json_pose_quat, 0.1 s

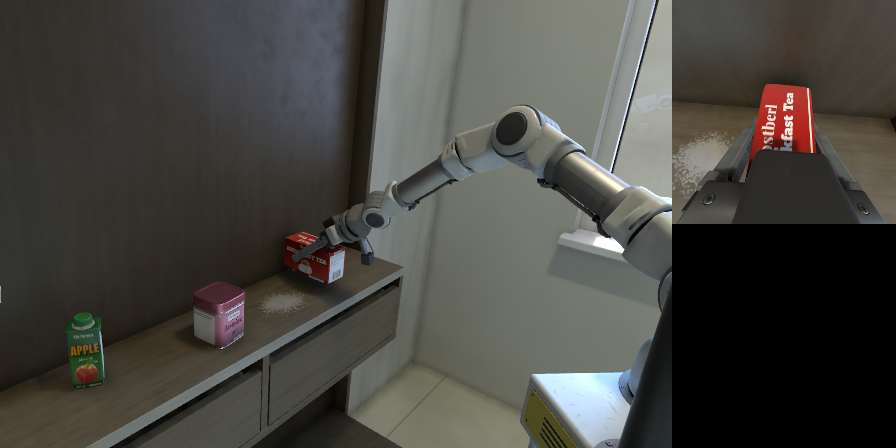R 690 410 73, 55 53 -65, 70 -71 0, 65. Camera -419 518 543, 93 -14 -33, -13 -99 7
{"arm": {"position": [0.690, 0.410, 0.073], "rotation": [0.158, -0.839, -0.345, -0.390], "gripper": 0.065}}

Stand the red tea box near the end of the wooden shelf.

{"arm": {"position": [0.691, 0.413, 0.065], "rotation": [0.160, -0.839, -0.345, -0.389], "gripper": 0.060}}
